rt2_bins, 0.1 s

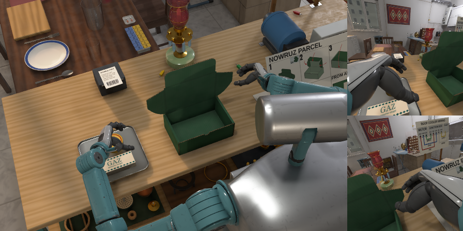R 567 -145 236, 53 58 -61, 74 -67 0, 40, tips 15 19 124, 21 74 126, 4 74 125. L 523 326 180, 12 -71 -70, -99 -4 -13, 76, tips 15 -1 124, 21 -92 125, 4 -92 125. Base. Camera -350 465 1367, 59 -22 -78, -39 -92 -4

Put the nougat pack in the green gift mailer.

0 128 128 128 128 128 128 149 128 128 128 128 128 128 128 128 128 129 141 115 133 134 127 55 128 128 128 128 128 128 128 128 128 128 128 128
